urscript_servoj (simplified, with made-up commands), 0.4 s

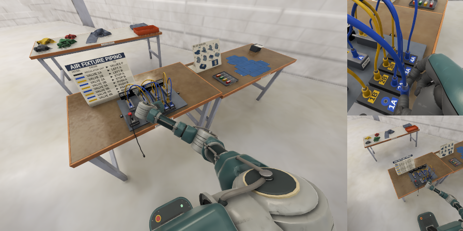R joints 39 16 -46 83 -11 -92 125, 668 -122 988, 54 11 -83, 21 -98 0, 2, tips 18 34 106, 19 58 109, 7 43 66, -9 40 60, -20 37 56. Torso joints 846. Base. Head -23 50. Camera 125 -33 1563, 58 -25 -77, -39 -92 0
servoj([0.6828, 0.2766, -0.8040, 1.4430, -0.1836, -1.6086, 2.1861])
rq_move(250)
set_thumb([0.018, 0.034, 0.106])
set_index([0.019, 0.058, 0.109])
set_middle([0.007, 0.043, 0.066])
set_ring([-0.009, 0.040, 0.060])
set_little([-0.020, 0.037, 0.056])
set_torso([0.846])
set_base([0.000, 0.000, 0.0000])
set_head([-0.3982, 0.8805])

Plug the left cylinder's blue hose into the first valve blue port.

servoj([0.7421, 0.2116, -0.8272, 1.1957, -0.1927, -1.4530, 2.2411])
rq_move(255)
set_thumb([0.020, 0.057, 0.091])
set_index([0.024, 0.034, 0.090])
set_ring([-0.010, 0.040, 0.060])
set_little([-0.019, 0.037, 0.056])
set_base([0.000, 0.000, 0.0003])
set_head([-0.3969, 0.8781])
